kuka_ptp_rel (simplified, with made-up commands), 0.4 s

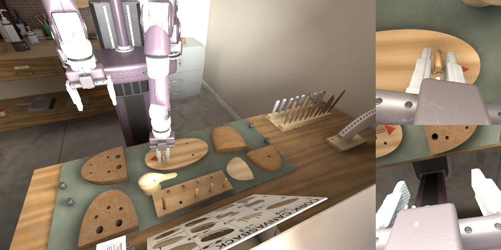R joints -11 4 18 129 0 29 11, 322 -138 312, 0 0 -100, 0 -100 0, 94. L joints -22 46 44 80 -18 3 24, 424 48 62, 13 -4 -99, -27 -96 0, 23. Torso joints 862. Base. Camera 879 -44 644, -69 30 -65, 36 93 4

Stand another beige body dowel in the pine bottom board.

R: PTP_REL {A1 0.02, A2 -0.29, A3 0.73, A4 -0.43, A5 0.01, A6 -0.01, A7 -0.02}
L: PTP_REL {A1 0.61, A2 -1.81, A3 -9.41, A4 10.15, A5 5.51, A6 1.01, A7 -6.12}
